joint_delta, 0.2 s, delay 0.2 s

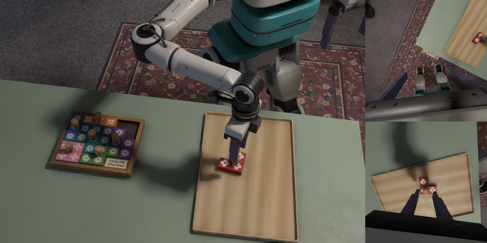R joints 74 67 -73 101 -95 93 -3, 445 -376 89, -1 0 -100, -57 82 1, 44. L joints 114 16 -83 103 116 -98 90, 345 14 282, 0 0 -100, 0 -100 0, 128. Torso joints 343. Base. Camera 1021 -834 1098, -57 28 -77, 44 90 0

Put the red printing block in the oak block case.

R473506491505481465499500 B500500500
